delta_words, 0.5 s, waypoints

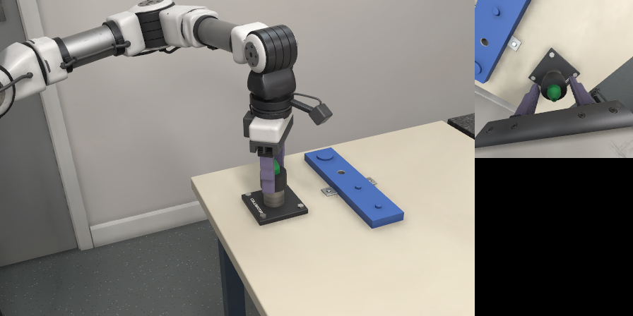R 37 478 782, 0 100 1, -29 0 -96, 58. Base. Camera 541, -3 49 87, 100 5 0

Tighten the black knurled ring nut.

R up 20 tipaway 0 open 8 B500500500
